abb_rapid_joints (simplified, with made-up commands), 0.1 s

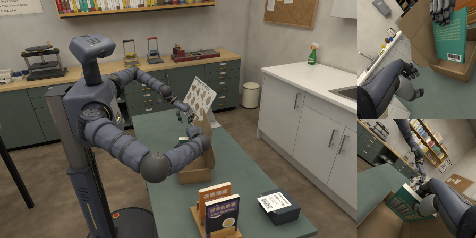R joints 78 47 -98 99 -23 38 86, 469 -33 1003, 1 55 -83, -10 83 55, 10, tips 17 34 123, 20 60 125, 4 57 125, -12 55 121, -28 56 109. L joints 72 75 -90 127 53 -36 32, 471 218 978, 14 -10 -98, -81 56 -18, 36, tips 15 -22 124, 21 -72 125, 4 -72 125, -13 -73 122, -27 -75 109. Torso joints 748. Base. Camera 348 -1027 1664, 6 88 -47, 99 -10 -6
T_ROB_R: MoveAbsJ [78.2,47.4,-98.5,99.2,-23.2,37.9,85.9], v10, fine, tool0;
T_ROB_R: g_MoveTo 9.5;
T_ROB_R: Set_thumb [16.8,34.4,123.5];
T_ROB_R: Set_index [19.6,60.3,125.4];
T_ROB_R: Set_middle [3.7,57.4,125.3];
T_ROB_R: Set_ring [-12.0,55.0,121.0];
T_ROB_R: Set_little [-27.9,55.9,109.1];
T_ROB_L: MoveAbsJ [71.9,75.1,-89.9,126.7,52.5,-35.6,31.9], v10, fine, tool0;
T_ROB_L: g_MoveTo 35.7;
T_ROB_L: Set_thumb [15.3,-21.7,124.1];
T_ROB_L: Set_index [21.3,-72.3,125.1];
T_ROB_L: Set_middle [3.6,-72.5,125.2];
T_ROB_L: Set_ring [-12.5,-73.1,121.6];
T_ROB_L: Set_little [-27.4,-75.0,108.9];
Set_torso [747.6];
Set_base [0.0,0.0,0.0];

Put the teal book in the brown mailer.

T_ROB_R: MoveAbsJ [64.3,46.3,-90.8,92.5,-17.3,42.6,71.2], v600, fine, tool0;
T_ROB_R: g_MoveTo 0.0;
T_ROB_R: Set_thumb [15.9,62.3,111.5];
T_ROB_R: Set_index [19.7,42.7,118.6];
T_ROB_R: Set_middle [4.8,47.3,120.2];
T_ROB_R: Set_ring [-11.6,51.9,119.7];
T_ROB_R: Set_little [-28.0,55.8,109.1];
T_ROB_L: MoveAbsJ [71.9,75.2,-89.9,126.8,52.5,-35.6,31.9], v10, fine, tool0;
T_ROB_L: g_MoveTo 35.6;
T_ROB_L: Set_thumb [15.4,-21.5,124.1];
T_ROB_L: Set_index [21.3,-72.3,125.0];
T_ROB_L: Set_middle [3.7,-71.9,125.2];
T_ROB_L: Set_ring [-12.5,-73.2,121.5];
T_ROB_L: Set_little [-27.7,-74.5,108.9];
